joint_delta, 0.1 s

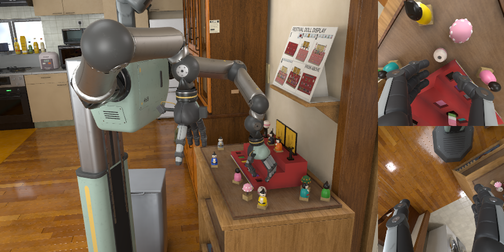R joints 121 48 -95 144 -84 27 97, 337 -187 369, 0 0 -100, 0 100 0, 126, tips 0 -75 145, 23 74 147, 0 74 147, -23 74 147. L joints 78 49 -103 109 -71 -24 133, 479 269 95, 14 9 -99, -96 26 -11, 47, tips 0 33 145, 23 -32 146, 0 -32 146, -23 -32 146. Torso joints 781. Base. Camera 675 -1021 727, -35 88 -30, 93 36 -4

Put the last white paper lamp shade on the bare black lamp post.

R500500501501500501501500 L478463500471505487540501t500500500i500500500m500500500r500500500 B500500500
